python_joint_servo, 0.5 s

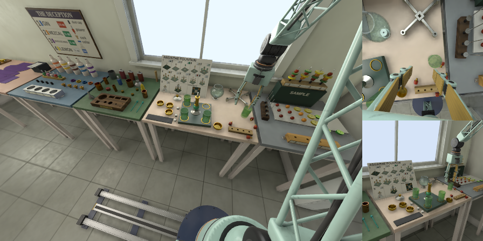R joints 2 31 106 1 43 12, 756 -21 138, -1 1 -100, -26 -97 -1, 74. Torso joints 32. Base. Camera 56 229 660, 64 16 -75, 25 -97 0
arm.servo_j([0.035, 0.548, 1.848, 0.020, 0.754, 0.209])
arm.gripper.move(0.074)
torso.move(0.032)
base.move(0.000, 0.000, 0.000)

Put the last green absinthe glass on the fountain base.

arm.servo_j([0.096, 0.592, 1.796, -0.004, 0.750, 0.167])
